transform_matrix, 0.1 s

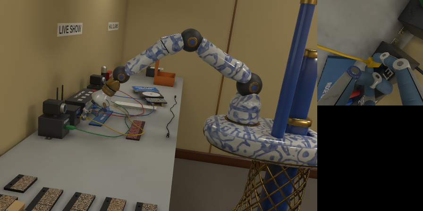R 754 113 45, 54 2 -84, 84 1 54, 24, tips 0 29 102, 14 6 148, -14 6 147. Base. Camera 360 1409 508, 6 -96 -27, -99 -10 12
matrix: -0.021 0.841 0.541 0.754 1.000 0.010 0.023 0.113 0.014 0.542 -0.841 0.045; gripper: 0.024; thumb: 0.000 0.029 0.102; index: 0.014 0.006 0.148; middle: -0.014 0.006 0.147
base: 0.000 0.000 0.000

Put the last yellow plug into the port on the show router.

matrix: -0.021 0.840 0.542 0.759 1.000 0.009 0.024 0.113 0.015 0.543 -0.840 0.045; gripper: 0.008; index: 0.005 0.005 0.144; middle: -0.005 0.005 0.144
